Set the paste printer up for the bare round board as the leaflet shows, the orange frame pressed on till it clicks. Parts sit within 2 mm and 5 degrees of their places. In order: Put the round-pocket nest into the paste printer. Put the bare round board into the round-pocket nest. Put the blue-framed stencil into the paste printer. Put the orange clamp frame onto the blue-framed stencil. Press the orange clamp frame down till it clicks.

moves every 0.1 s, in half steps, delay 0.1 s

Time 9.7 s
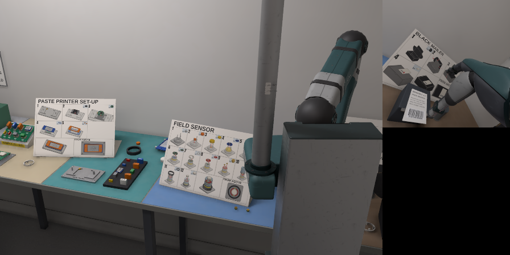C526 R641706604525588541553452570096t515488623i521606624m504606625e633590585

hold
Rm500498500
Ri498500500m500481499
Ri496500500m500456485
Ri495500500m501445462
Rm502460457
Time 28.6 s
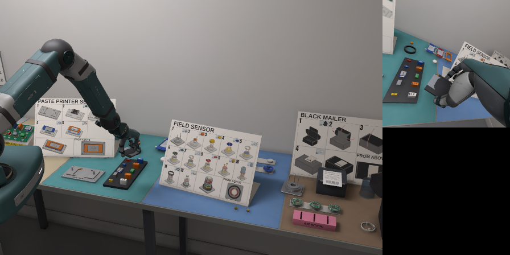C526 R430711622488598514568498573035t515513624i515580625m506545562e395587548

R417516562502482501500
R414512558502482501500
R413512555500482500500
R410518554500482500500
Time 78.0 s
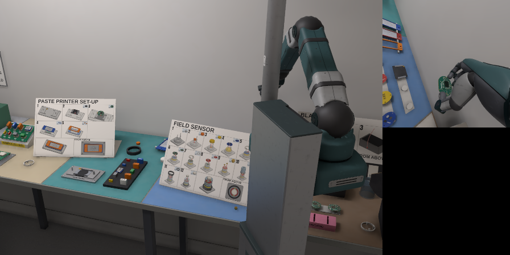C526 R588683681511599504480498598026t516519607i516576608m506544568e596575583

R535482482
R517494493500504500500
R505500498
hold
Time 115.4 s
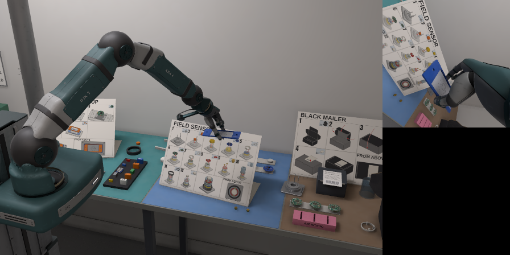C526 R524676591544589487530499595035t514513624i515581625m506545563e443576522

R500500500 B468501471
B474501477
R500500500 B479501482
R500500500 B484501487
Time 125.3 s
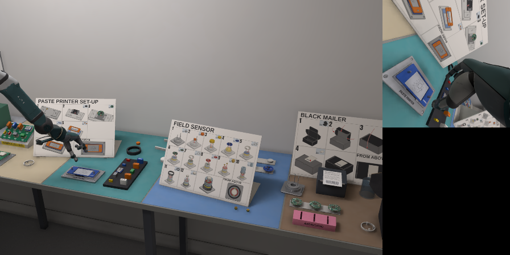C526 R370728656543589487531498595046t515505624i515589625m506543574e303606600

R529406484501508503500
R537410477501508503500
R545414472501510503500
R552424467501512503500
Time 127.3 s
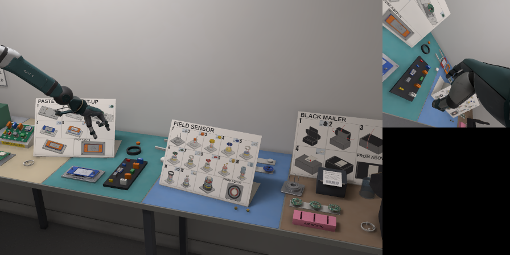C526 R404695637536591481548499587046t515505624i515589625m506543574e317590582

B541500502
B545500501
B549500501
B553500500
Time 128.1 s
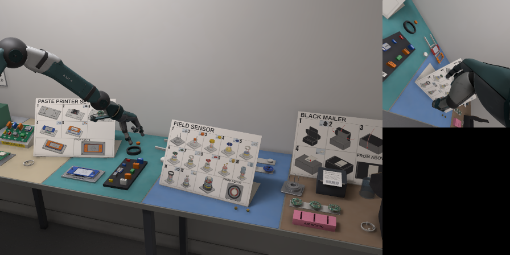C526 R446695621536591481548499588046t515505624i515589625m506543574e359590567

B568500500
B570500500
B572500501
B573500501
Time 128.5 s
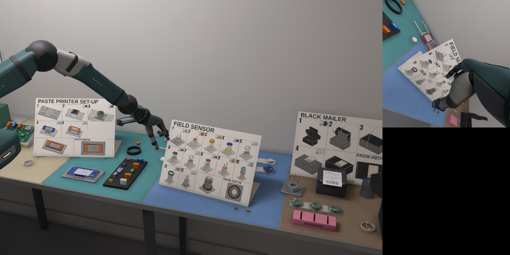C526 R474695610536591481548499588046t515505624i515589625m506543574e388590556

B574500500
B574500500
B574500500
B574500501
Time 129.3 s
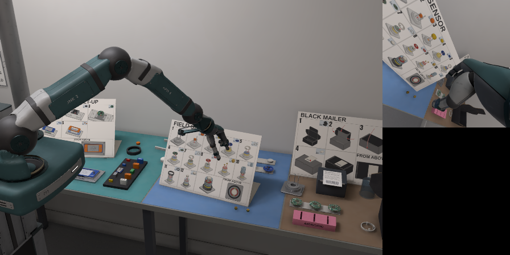C526 R531695590536591482548499588046t515505624i515589625m506543574e440590536

B566500500
B564500501
B561500501
B558500500
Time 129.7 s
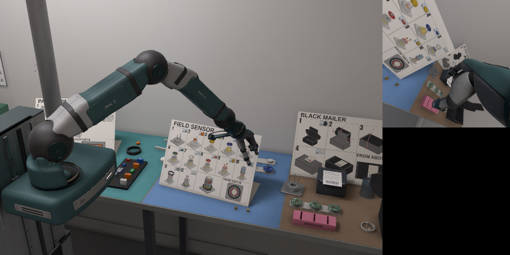C526 R560695579536591482548499588046t515505624i515589625m506543574e474590524

B554500500
B550500500
B546500501
B542500500
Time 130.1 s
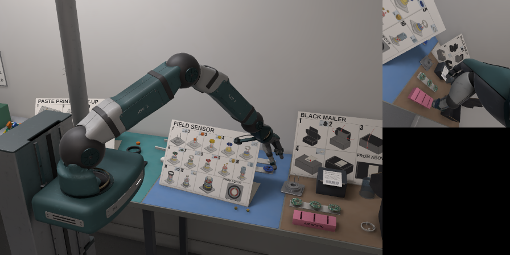C526 R581695571536591482548499588046t515505624i515589625m506543574e495590516

B537500500
B532500500
B527500500
B522500500
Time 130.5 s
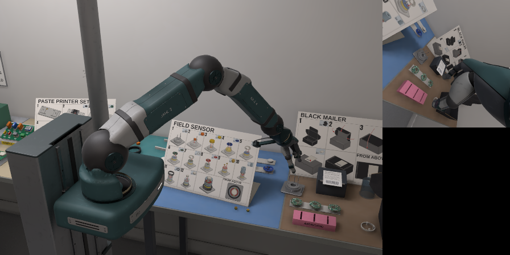C526 R595695566536591482548499588046t515505624i515589625m506543574e509590511

B517500500
B512500500
B507500500
B503500501
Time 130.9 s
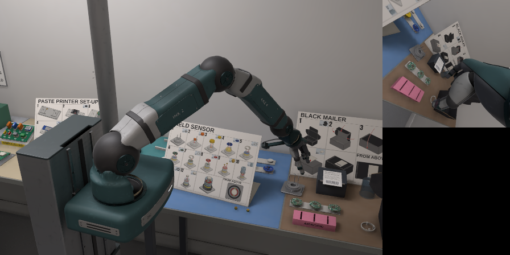C526 R600695564536591482547499588046t515505624i515589625m506543574e514590509

B504500505
B510500511
B517501518
B523501526
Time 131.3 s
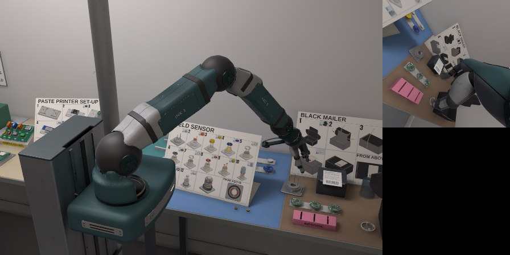C526 R601695568537591483545499590046t515505624i515589625m506543574e516590510

R500502500 B528501532
R497500501 B533501537
B538502543
R502500501 B543502549
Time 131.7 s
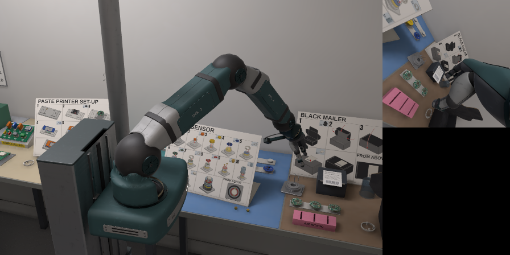C526 R602695582539591487534499594046t515505624i515589625m506543574e525590515

B548503554
B552503559
R499500502 B556504563
B560504566
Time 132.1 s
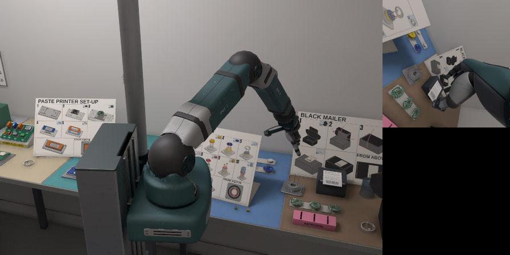C526 R601695604540591494517499599046t515505624i515589625m506543574e537590524

B563504569
B566505573
B568505577
B570505578
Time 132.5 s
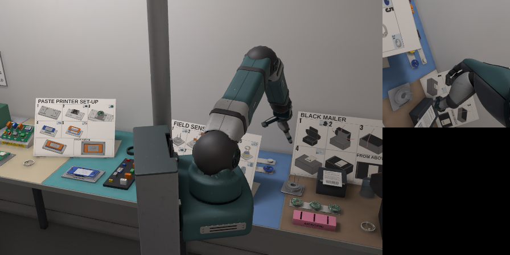C526 R595695631540591504494499600046t515505624i515589625m506543574e551590539

B572506579
B573506582
B573506581
B573506581
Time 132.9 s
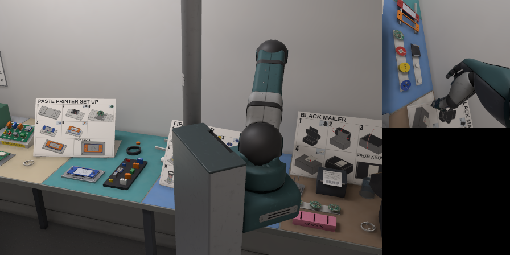C526 R582695659538591513469499595046t515505624i515589625m506543574e562590558

B573506581
B572506580
B570506578
B568506576
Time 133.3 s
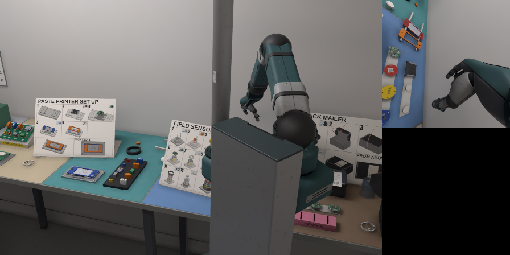C526 R561695682534591523447499585046t515505624i515589625m506543574e567590580

B566506573
B563505569
B560505565
B557504561
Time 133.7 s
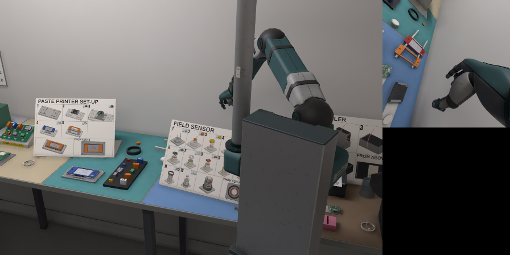C526 R539695697528591529429499570046t515505624i515589625m506543574e567590599

B553504556
B549503551
B544503546
B539502540
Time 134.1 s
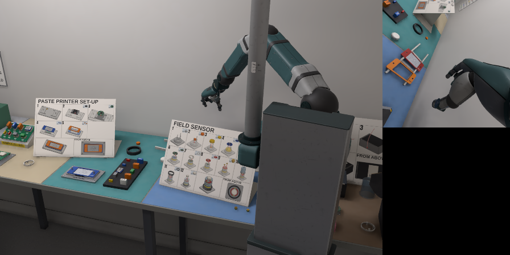C526 R521695705523591533419499558046t515505624i515589625m506543574e565590611

R501500498 B534502533
B529501527
B523501520
R500498500 B518501514
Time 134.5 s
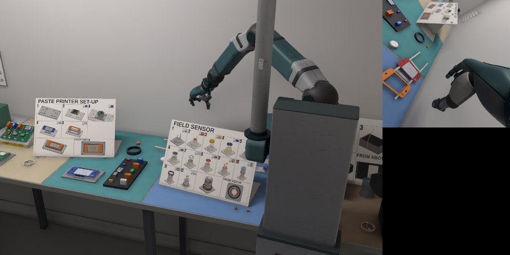C526 R507696710519591536412499548046t515505624i515589625m506543574e561590623

R503498499 B512501510
B506501505
R501498498
hold
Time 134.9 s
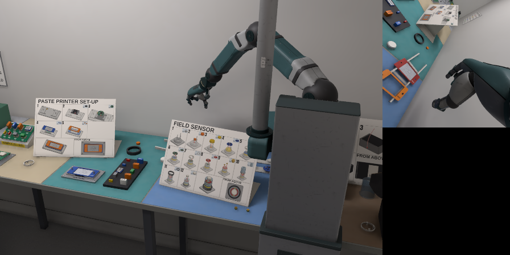C526 R506695711518591536412499547046t515505624i515589625m506543574e561590626

hold
hold
hold
hold
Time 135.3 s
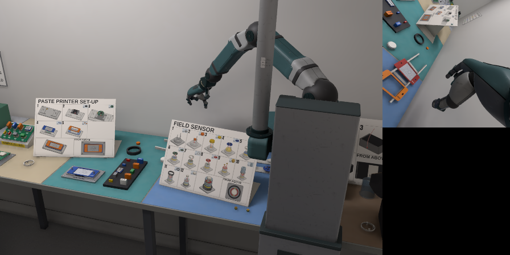C526 R505695711518591536412499547046t515505624i515589625m506543574e561590625

hold
R500500500
hold
hold
R499526488 B500500500
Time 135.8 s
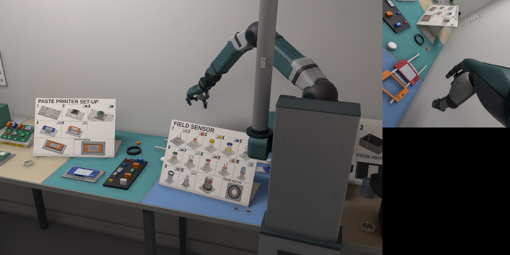C526 R505695711518591536411499547046t515505624i515589625m506543574e561590625

R498554478500498500500
R498582478500498500500
R497598485
R499608488
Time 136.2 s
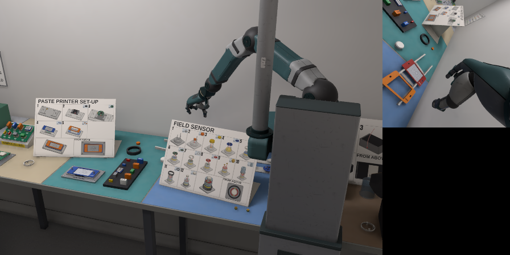C526 R504712707517592536411499546046t515505624i515589625m506543574e558599628

R499606493
R498602495
R498598495
R500584496
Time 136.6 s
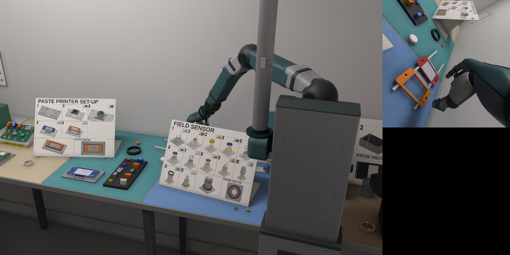C526 R504734706517592536411499545046t515505624i515589625m506543574e555617631

R501566498
R501548498
R499536497
R498522499
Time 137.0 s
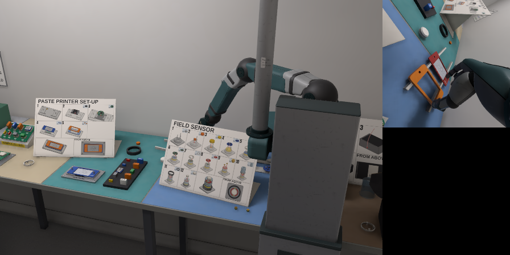C526 R504746706517592536411499545046t515505624i515589625m506543574e555628631

R500512500500500500500
R500504500
hold
hold
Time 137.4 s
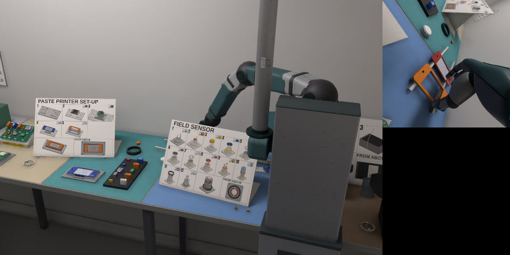C526 R504748705517592536411499545046t515505624i515589625m506543574e555630631

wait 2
R500512500
R500526500
R501532498
R500528500
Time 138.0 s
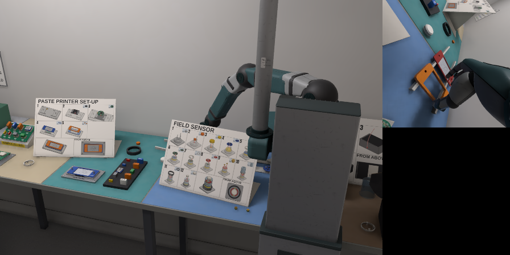C526 R504751705517592536411499545046t515505624i515589625m506543574e555634631

R500520500
R501514498
R500506500
hold
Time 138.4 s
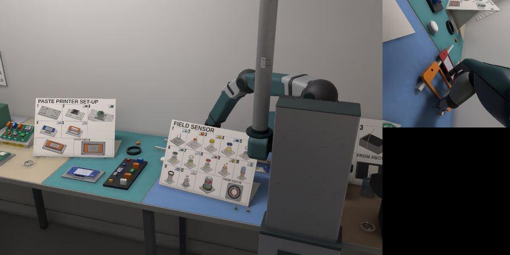C526 R504756705517592536411499545046t515505624i515589625m506543574e555638631

hold
hold
Rt500511500i500489500
Rt501506500i501495500m500500499
Rt500503500i500497500m500501500
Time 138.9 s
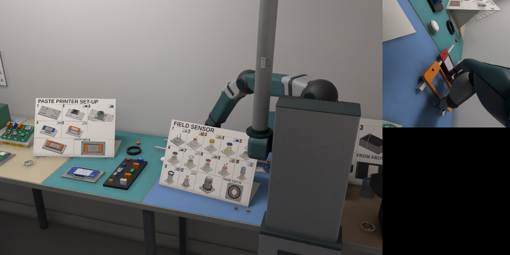C526 R504756705517592536411499545038t515510624i515583626m506543574e555638631

Rt500502500i500497500
Rt501511499i501488499m500500498
Rt502519498i502480497m500500497
R500490500t501522497i502478496m500500497
R500470500t501524496i502477496m500500497
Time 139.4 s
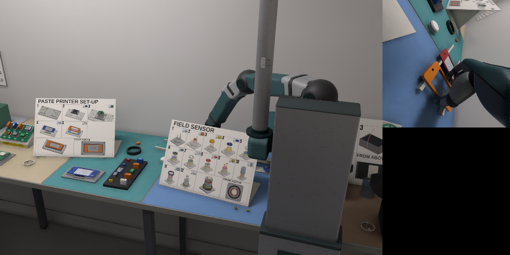C526 R504756705517592536411499545034t515512624i515580625m506544572e555638631

R500442500m500500497
R500416500m500500497
R498400499i502477496m500500497
R497394496
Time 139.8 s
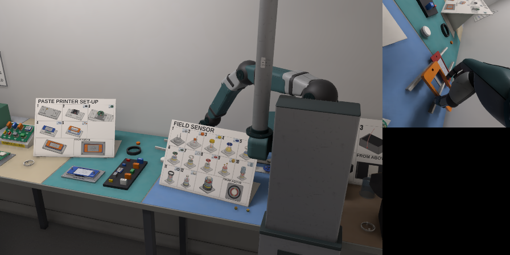C526 R504741705517592537411498545034t515513624i515580625m506544568e555621631

R496390495m500500497
R493388496500498500500
R491388495m500500497
R490390493498498499500
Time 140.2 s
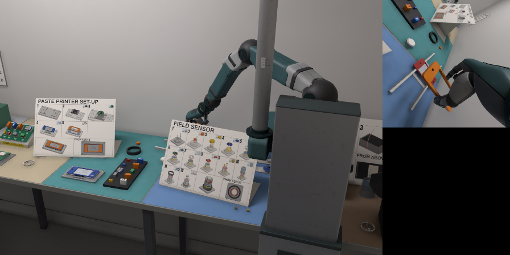C526 R502718704516591537410498544034t515513624i515580625m506544565e556600627

R487390491498496499500
R483390486m500501499
R478394481500496500500
R469398477500494500500
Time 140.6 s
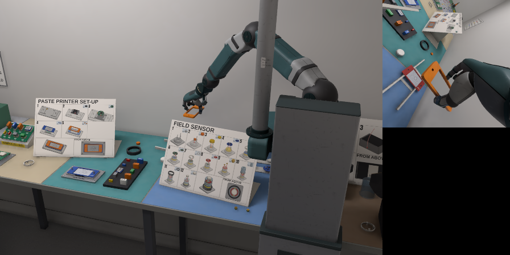C526 R499694702515592537409498542034t515513624i515580625m506544563e559584620

R464416474498492499500
R463444471498492499500
R469472477500494500500
R485490490
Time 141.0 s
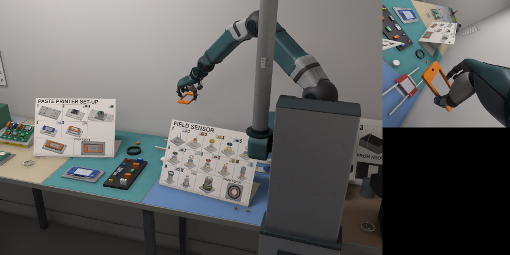C526 R491678696514592538407499537034t515513624i515580625m506545563e559577614

hold
hold
B499500499
B495500495
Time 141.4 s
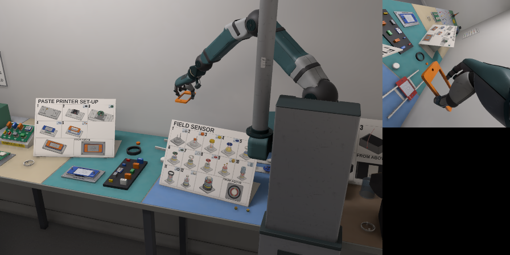C526 R491678696513592538407498537034t515513624i515580625m506545563e559577614

B490500489
B484500484
B479500480
R501498498 B474501475
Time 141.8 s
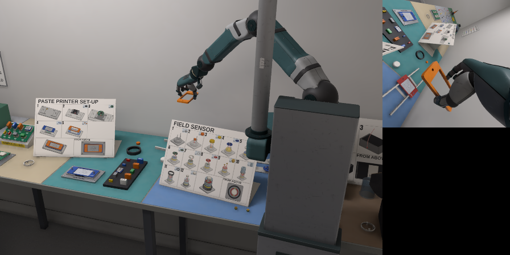C526 R495678695515592537409498540034t515513624i515580625m506545563e560577610

B470501469
B465501465
B460501460
R501498498 B455502454
